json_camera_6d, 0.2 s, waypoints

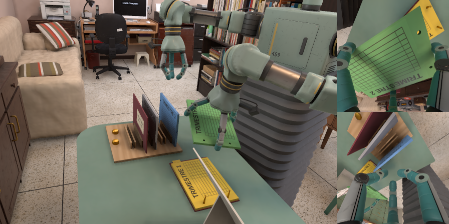R 19 -141 956, 1 95 30, 79 -19 58, 25, tips 0 -21 147, 18 10 147, -17 11 147. L 138 45 777, -21 76 62, 3 64 -77, 142, tips 0 90 141, 79 -45 141, -78 -44 141. Base. Camera 567, 7 -89 -46
{"right": {"position": [0.019, -0.141, 0.956], "rotation": [-0.608, -0.231, 0.760, 0.794, -0.193, 0.576], "gripper": 0.025, "thumb": [0.000, -0.021, 0.147], "index": [0.018, 0.010, 0.147], "middle": [-0.017, 0.011, 0.147]}, "left": {"position": [0.138, 0.045, 0.777], "rotation": [0.977, 0.141, 0.161, 0.035, 0.639, -0.768], "gripper": 0.142, "thumb": [0.000, 0.090, 0.141], "index": [0.079, -0.045, 0.141], "middle": [-0.078, -0.044, 0.141]}, "base": [0.000, 0.000, 0.000]}

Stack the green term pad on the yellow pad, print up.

{"right": {"position": [0.010, -0.130, 0.961], "rotation": [-0.447, -0.368, 0.815, 0.894, -0.145, 0.425], "gripper": 0.025, "thumb": [0.000, -0.020, 0.147], "index": [0.018, 0.010, 0.147], "middle": [-0.018, 0.010, 0.146]}, "left": {"position": [0.138, 0.092, 0.761], "rotation": [0.967, -0.002, 0.255, 0.217, 0.535, -0.817], "gripper": 0.142, "thumb": [0.000, 0.082, 0.145], "index": [0.065, -0.039, 0.147], "middle": [-0.066, -0.039, 0.146]}, "base": [0.000, 0.000, 0.000]}
